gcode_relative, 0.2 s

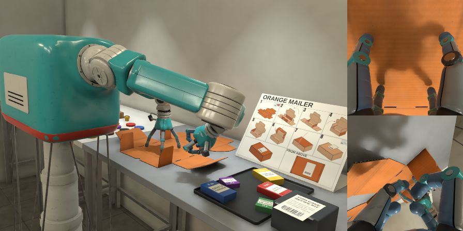R 365 -281 84, 0 70 -72, -1 72 70, 6, tips 0 0 123, 19 0 91, 0 19 91, -19 0 91. L 452 -44 25, 0 1 -100, 71 71 1, 126, tips 0 72 123, 69 0 125, 0 -67 126, -71 0 124. Base. Camera -454 -991 448, 70 68 -21, 71 -71 4

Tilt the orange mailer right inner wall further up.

T1 G91 G1 X-32.0 Y24.3 Z-5.4 A-0.8 B-0.2 C-0.1 S6.5
T2 G91 G1 X0.2 Y-18.9 Z-4.5 A0.0 B0.0 C0.0 S126.1
T2 M100 (index) 0.9 0.0 -0.6
T2 M100 (middle) 0.0 -1.1 -0.8
T2 M100 (ring) -1.0 0.0 -0.7
